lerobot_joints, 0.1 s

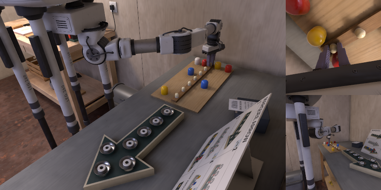R joints -20 92 -96 64 -85 86 -65, 642 507 36, 0 0 -100, -53 -85 0, 19. Torso joints 612. Base. Camera 831 -654 597, -42 72 -56, 89 46 -7
{"j1.pos": -19.5, "j2.pos": 92.3, "j3.pos": -95.9, "j4.pos": 64.4, "j5.pos": -85.4, "j6.pos": 85.7, "j7.pos": -64.6, "grip.pos": 17, "t1.pos": 612.1, "forward.pos": 0.0, "left.pos": 0.0, "turn_left.pos": 0.0}

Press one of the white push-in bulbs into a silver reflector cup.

{"j1.pos": -19.5, "j2.pos": 92.3, "j3.pos": -95.9, "j4.pos": 64.5, "j5.pos": -85.4, "j6.pos": 85.7, "j7.pos": -64.6, "grip.pos": 0, "t1.pos": 612.1, "forward.pos": 0.0, "left.pos": 0.0, "turn_left.pos": 0.0}
